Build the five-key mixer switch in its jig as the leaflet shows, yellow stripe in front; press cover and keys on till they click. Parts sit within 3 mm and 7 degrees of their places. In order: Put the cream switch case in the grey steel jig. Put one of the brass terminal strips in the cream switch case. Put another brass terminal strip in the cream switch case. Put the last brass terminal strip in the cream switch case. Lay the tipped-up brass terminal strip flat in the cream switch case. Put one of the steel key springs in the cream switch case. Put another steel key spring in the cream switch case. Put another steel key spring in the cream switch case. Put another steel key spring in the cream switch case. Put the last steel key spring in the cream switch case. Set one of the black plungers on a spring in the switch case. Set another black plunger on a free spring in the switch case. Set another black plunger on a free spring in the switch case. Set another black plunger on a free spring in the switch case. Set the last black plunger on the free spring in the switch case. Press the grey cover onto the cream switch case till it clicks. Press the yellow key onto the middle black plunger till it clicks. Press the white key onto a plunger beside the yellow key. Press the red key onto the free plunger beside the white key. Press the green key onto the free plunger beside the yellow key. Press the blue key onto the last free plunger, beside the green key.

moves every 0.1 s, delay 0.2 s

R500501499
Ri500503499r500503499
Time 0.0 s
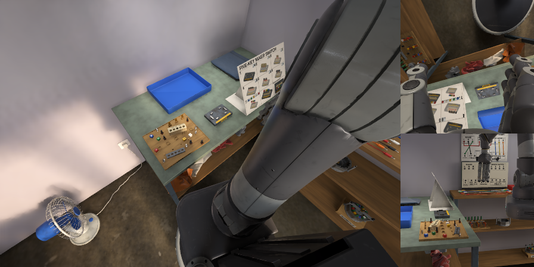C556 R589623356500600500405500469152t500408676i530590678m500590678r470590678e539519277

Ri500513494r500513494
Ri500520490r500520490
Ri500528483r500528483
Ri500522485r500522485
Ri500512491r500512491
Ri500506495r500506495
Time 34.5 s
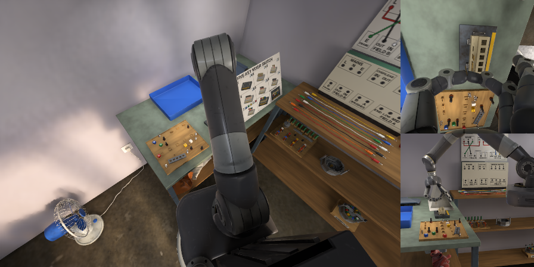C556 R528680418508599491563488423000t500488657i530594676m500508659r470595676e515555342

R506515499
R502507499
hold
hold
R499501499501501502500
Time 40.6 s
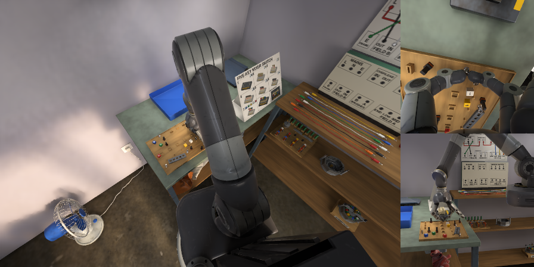C556 R497698385503600497575496433003t500485658i530625656m500511661r470622660e503547330

Ri500492506m500493496r500492506
R503495500t500505497i500492506m500492496r500494504
R506486503501501500500i500492506r500496503
R516481509505502500500i500492505r500499501
R529481516509504500500i500492505
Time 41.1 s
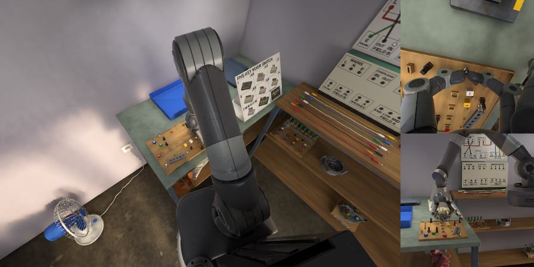C556 R498696386503600497574496433003t500484658i530614665m500511660r470608670e504545328

R539483521512507500500i500492505
R542485524515508500500i500492505
R540488523514507500500i500492505
R536491520512506500500
R529497517508504499500
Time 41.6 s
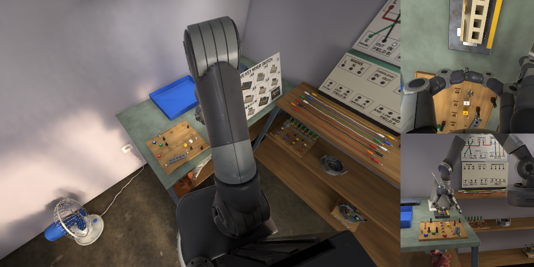C556 R516686397503598517567511426003t500484658i530602673m500511660r470608670e513539324

R520505511504502499500
R510508506
hold
R501501499
hold
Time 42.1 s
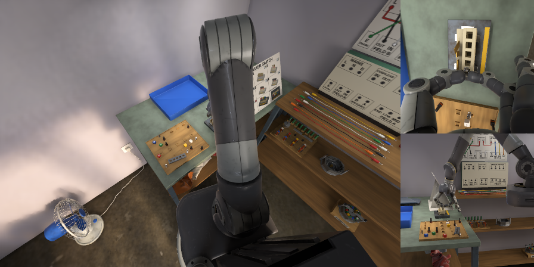C556 R527687404505596527563518424003t500484658i530598675m500511660r470609670e517540326

hold
R493496494499499500500
R483493488496498500500
R471500481492496500500e488503500
R463510476488494501500e485509507
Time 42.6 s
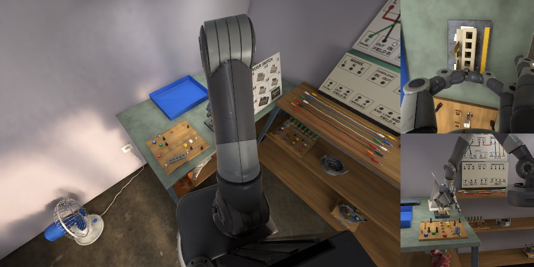C556 R525685403505597525564517425003t500484658i530598675m500511660r470609670e515538324

R460515475486493500500e480514512
R459515475485492500500e479517514
R465516477488494500500e481518514
R472517482492496500500
R482516488495498500500
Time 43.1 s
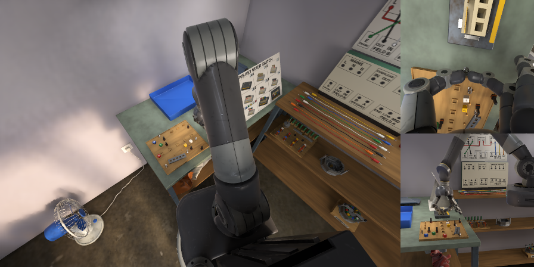C556 R504691390503600503573500431003t500484658i530598675m500511660r470609670e506543327

R491514493
R497508497
hold
hold
hold
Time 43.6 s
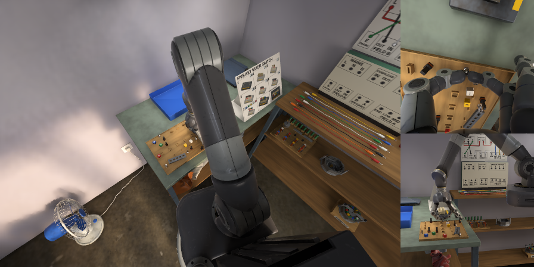C556 R497698385504600497574495433003t500484658i530598675m500511660r470609670e502547329

Rt500504498m500494497r500499500
Rt500501499m500498499r500499500
Rt500499500m500501500r500501500
Rt500498500m500502500r500501500
Rt500496500m500504500r500499501
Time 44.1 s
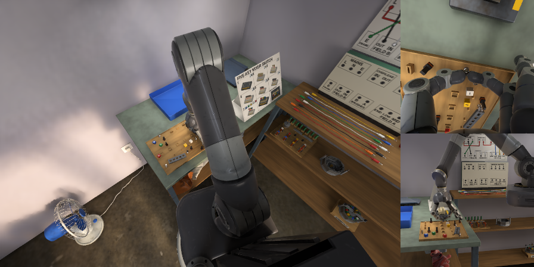C556 R497698385503600497574495433004t500484658i530598675m500511660r470607670e503547329

Rt500494500i500510494m500508500r500506496
Ri500515491r500510492
Ri500516490m500505500r500513490
Ri500515490r500509492
Ri500512491r500509492
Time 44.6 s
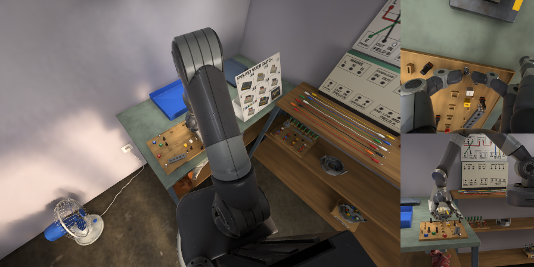C556 R497698385503600497574495433017t500478658i530611668m500519660r470615666e503547329

R501499500t500504500i500509492m500496500r500508493
R504493502501500499500t500503499i500505496m500497499r500506494
R509486507502501498500t500504500i500503497m500497500r500506495
R519484516505502495500t500501499i500501499m500498499
R530486525508504491500t500502499i500496503m500496498r500501499
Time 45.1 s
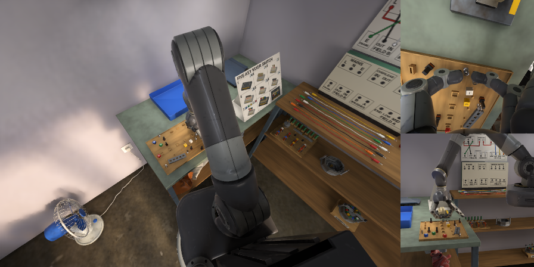C556 R499694387505600498574495433013t500481657i530624658m500517660r470621661e503545328

R534488529510505488500t500499500i500501500m500499500r500502498
R535488530511506486500t500501500i500499501m500497500r500500499
R535488530511506485500t500500501i500503498m500501501r500504497
R535489530511506485500t500502499i500498501m500497499r500502498
R533491528509505487500t500501501i500501499m500502501r500505496e476523508
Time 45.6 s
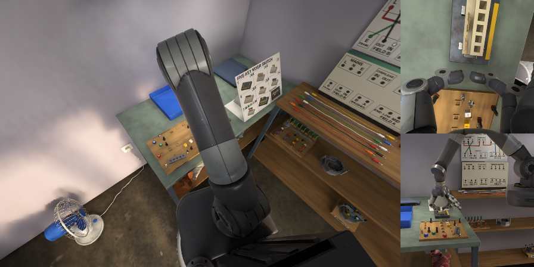C556 R518687403526595514566493425009t500482657i530624658m500514659r470620661e493548325

R529493525507504489500r500505496e484522511
R523498519504503493500t500500501m500502501e490520513
R515502512502501497500r500503497
R508503505r500501499
R503501500501500499500
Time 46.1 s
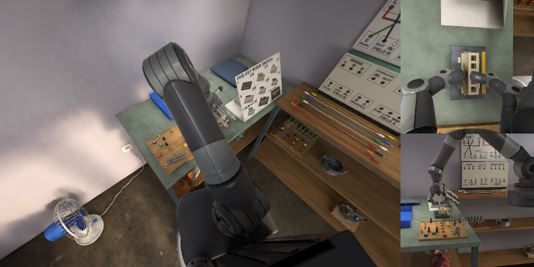C556 R532684416542588521559491420009t500483658i530625657m500515660r470624657e487555328

hold
R500501499
R501502499
R500506499
R500511499
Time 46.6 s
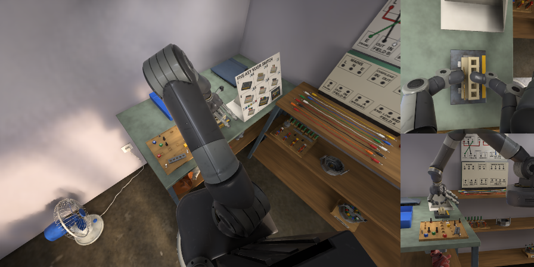C556 R533684416543588521559491420009t500483658i530625657m500515660r470625657e486556329

R500513499
R500511499
R500506499
hold
R501501499
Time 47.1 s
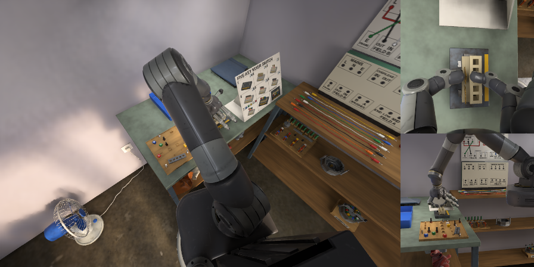C556 R532689416543588521559491420009t500483658i530625657m500515660r470625657e485559331

Rt500504500m500496500
Rt500505500m500495500
R500500499t500505500
Rt500504500m500495500
R500500499499500501500t500504500m500496500
R501500499496500505500t500500499m500499499
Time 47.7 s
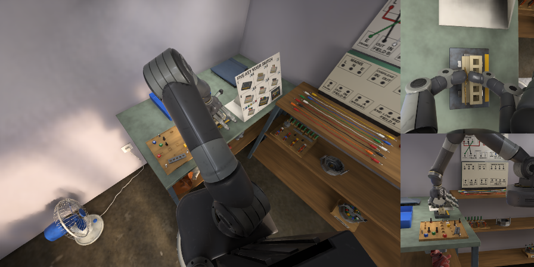C556 R532689416543588521559491420000t500487658i530625657m500510660r470625657e485559331

R502499500492500510500t500501498i500497502m500497497r500497502
R503499501491500512500t500503497i500493506m500494496r500493506
R503499501491500511500i500493506m500493496r500493506
R502499500492500510500t500504498i500492506r500492506
R502500501493500510500i500492506m500494497r500492506
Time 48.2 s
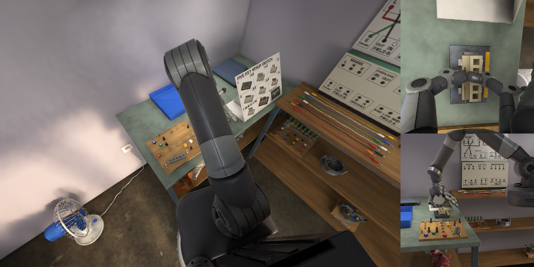C556 R533689417529595509561489421000t500488657i530619661m500509659r470620661e500555337

R504502501493500510500i500492506r500492506
R504504502493500510500i500492505r500492505
R504504502493500510500i500492505r500492505
R504504501493500509500i500492505r500492505
R502504500i500492505r500492505
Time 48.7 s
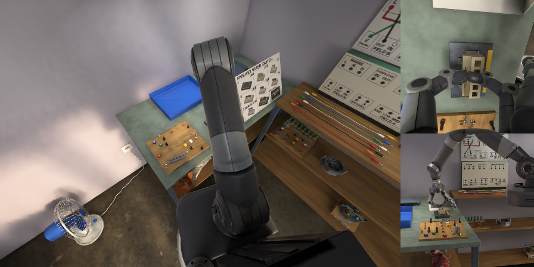C556 R534690418511599496563490423000t500488657i530607670m500508659r470607670e515558343

R500502499499500502500i500492504r500492504
hold
hold
Ri500497501r500497501
hold
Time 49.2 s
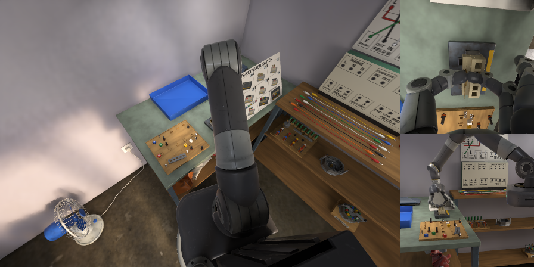C556 R534691418506599492563490423000t500488657i530597675m500508659r470597675e518559345

Rt500502499i500499500m500497499r500499500
Rt500499500i500502499m500499500r500502499
Rt500498500m500501500
Rt500497500m500503500
Rt500497500m500504500
hold
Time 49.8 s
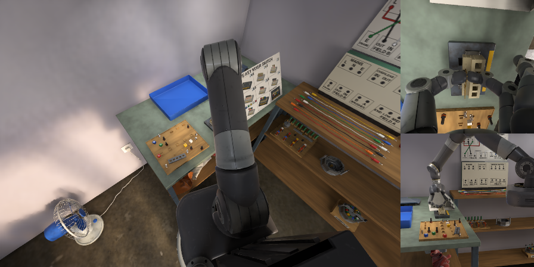C556 R534691418506599492563490423000t500486658i530597675m500510660r470597675e518559345

Ri500510495m500503500r500510495
Rt500499500i500519489r500519489
R501494499t500499500i500520488m500502500r500520488
R501484499i500515489r500516489
R499477498500509500500t500492500i500510492m500508500r500510492e500494496
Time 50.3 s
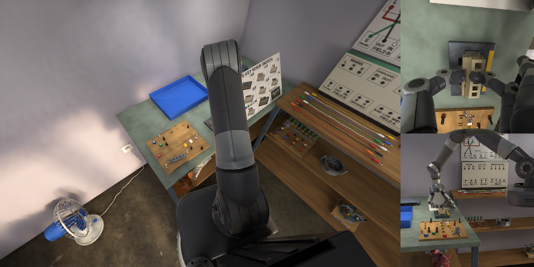C556 R534691418506599492563490423007t500484658i530610668m500514659r470610668e518559345

R495475495501524500500t500483502m500516501
R492480492501535501500t500479504i500504496m500523507r500503497
R488488488501539501500t500479513i500502498m500522517r500503497
R486494488502539500500t500478517m500516515r500504497
R486498487501538500500m500511510r500505496
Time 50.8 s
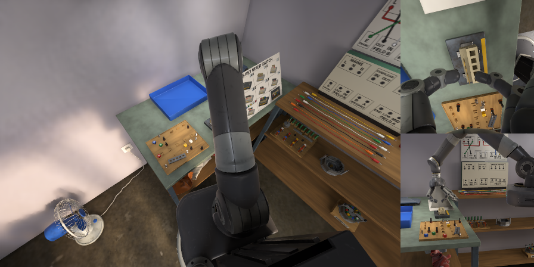C556 R531679416502600492528492404042t500468660i530623658m500533664r470622660e515552339

R486500487501538500500t500491507m500506504r500503497e476503495
R486501486501539499500e462509493
R485501487501535499500e454514492
R486502489501528499500r500503497e452520493
R490503489501523499500e445531494
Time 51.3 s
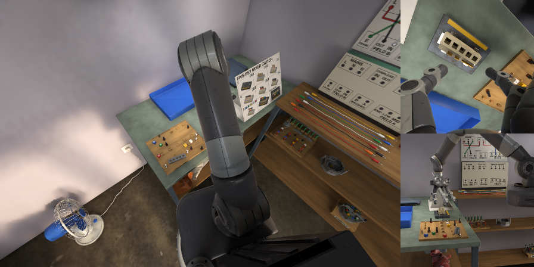C556 R524678409498600494460494408078t500448677i530624657m500548678r470623658e503551334

R491504490501521499500e442541494
R490509493501514500500e456540498
R494514495501508500500e473532502
R499511497r500503497e489519504
hold
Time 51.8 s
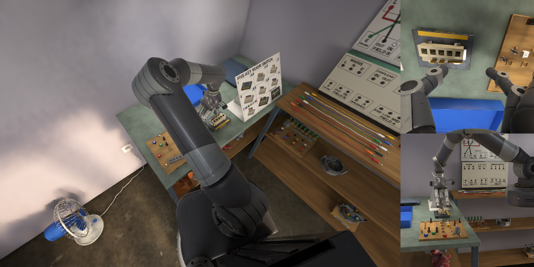C556 R517681405497600498424497435076t500449676i530624657m500549678r470623659e473568328

hold
hold
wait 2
R501501498
hold
R500501498
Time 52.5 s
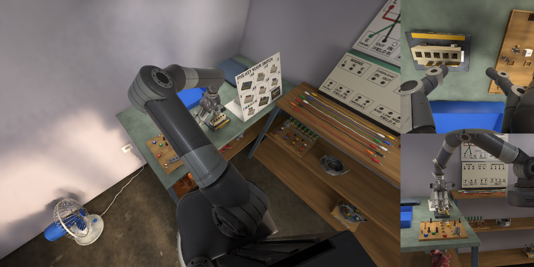C556 R517683404497600498423497436076t500449676i530624657m500549678r470622659e473569328

hold
R500500499
hold
R500501499498500502500e501510509
R500502500496501505500e503516515
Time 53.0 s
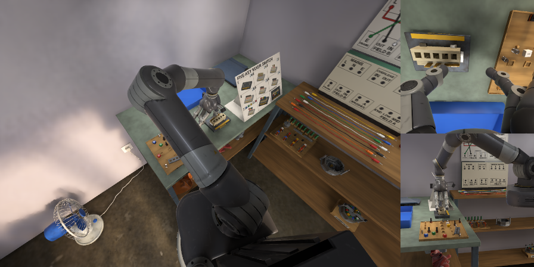C556 R517683404497600498423497436076t500449676i530624657m500549678r470622659e472568328

R500504500496501505500e503518515
R500504499e499516510
R500504498e496514506
R500503499e495514504
Re495514503
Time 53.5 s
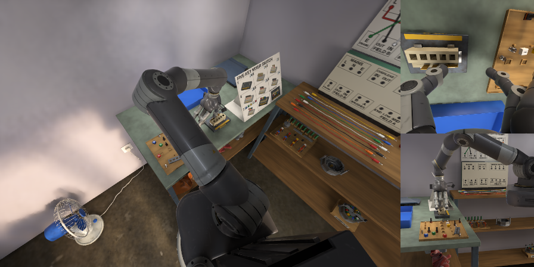C556 R516685404492599493423489437076t500449676i530624657m500549678r470622659e472575332

R499501498
R498501496e494512501
R498501496e492514501
R496501496e494510500
R496501496e497506500
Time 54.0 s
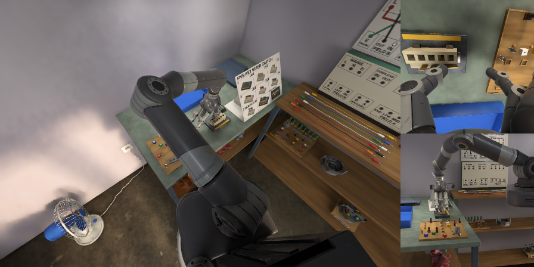C556 R516685403492599494423490437076t500449676i530624657m500549678r470622659e469578331

R497501496
R497500496
R498501496
R499501497
R499501498
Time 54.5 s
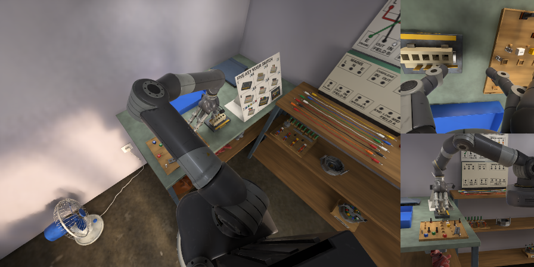C556 R513685402492599494423490437076t500449676i530624657m500549678r470622659e466579329

hold
Rt500501499
hold
hold
hold
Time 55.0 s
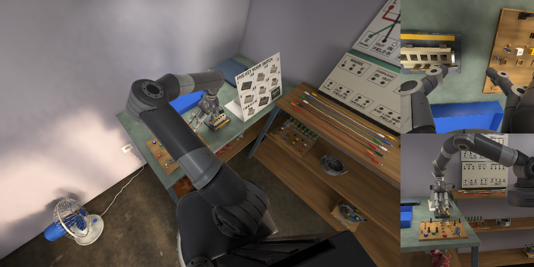C556 R513685401492599494423490437076t500450676i530624657m500549678r470622659e466579329

hold
R501498499
R501495500
R503489501501500499500t500499501
R505484502502498497500t500505495m500496497r500502498e495504497
R507488503504488496500t500510489m500488485e494504496
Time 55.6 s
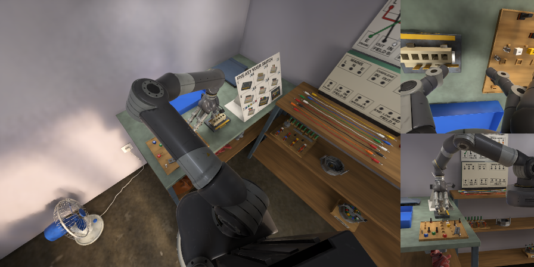C556 R514682402492600494423490437076t500450675i530624657m500549678r470622659e466578328

R508495504505476495500t500513483m500487483
R508499505504469497500t500512486m500489486r500503497
R507500504503465499500t500508492m500490494
R506500503501464499500m500490498
R505501502500465499500t500502499m500487500
